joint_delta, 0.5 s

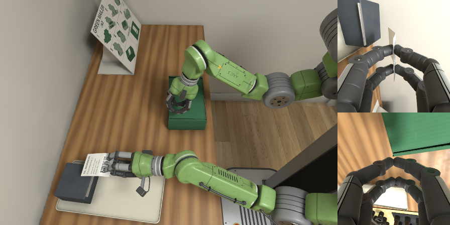R joints 3 -22 73 71 132 137 -42, 515 -200 169, 26 5 -97, -95 21 -24, 0, tips 19 -7 146, 18 6 146, -18 9 146, -18 -4 145. L joints -19 2 26 75 143 35 20, 723 39 181, 97 -9 -24, 24 -2 97, 0, tips 19 5 146, 18 -5 146, -18 -3 146, -18 7 145. Torso joints 726. Base. Camera 529 287 867, 1 -55 -83, -100 -2 0

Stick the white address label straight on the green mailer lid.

R499501500500500500501500t500502499i500496498m500497498r500504499 L500500499500498498502500t500476485i500532479m500532477r500471481 B459385502
